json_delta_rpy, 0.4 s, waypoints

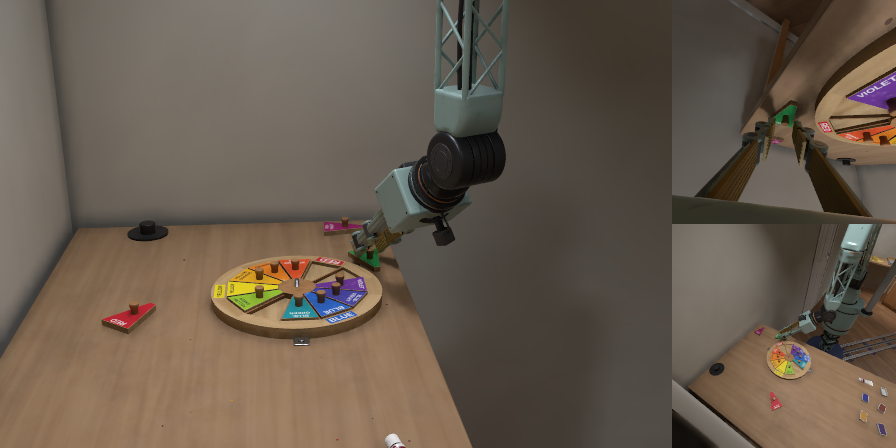R 696 201 43, 69 -31 -65, 41 91 -1, 34. Base. Camera -56 1311 577, 56 -75 -35, -80 -60 0

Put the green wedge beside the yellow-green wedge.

{"arm": {"grip": 0.00}, "base": {"forward": 0.1, "left": 0.0, "turn_left": 0.0}}
